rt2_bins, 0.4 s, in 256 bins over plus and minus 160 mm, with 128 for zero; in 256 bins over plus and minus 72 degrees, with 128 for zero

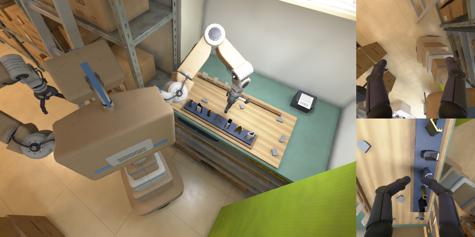R -46 -601 141, -1 4 -100, -47 88 4, 21, tips 0 -19 146, 0 19 146. L 318 258 255, 0 0 -100, 0 -100 0, 126, tips 0 75 146, 0 -74 147. Base. Camera -431 -65 979, 47 -24 -85, -45 -89 0

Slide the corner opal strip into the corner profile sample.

0 193 99 123 126 127 128 212 128 128 128 128 128 128 128 128 128 128 128 128 0 128 128 128 128 128 128 128 128 128
